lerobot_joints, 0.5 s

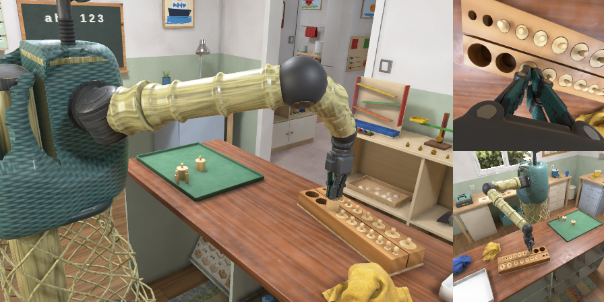R joints 118 54 36 91 -71 -61 36, 760 -486 125, 0 0 -100, -21 -98 0, 6. Torso joints 696. Base. Camera -284 -1191 727, 57 74 -36, 80 -60 3
{"j1.pos": 118.4, "j2.pos": 53.7, "j3.pos": 36.0, "j4.pos": 90.7, "j5.pos": -71.2, "j6.pos": -61.4, "j7.pos": 36.1, "grip.pos": 5, "t1.pos": 695.7, "forward.pos": 0.0, "left.pos": 0.0, "turn_left.pos": 0.0}

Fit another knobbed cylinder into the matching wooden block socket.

{"j1.pos": 117.5, "j2.pos": 53.3, "j3.pos": 35.7, "j4.pos": 90.4, "j5.pos": -71.2, "j6.pos": -60.3, "j7.pos": 36.1, "grip.pos": 0, "t1.pos": 695.7, "forward.pos": 0.0, "left.pos": 0.0, "turn_left.pos": 0.0}
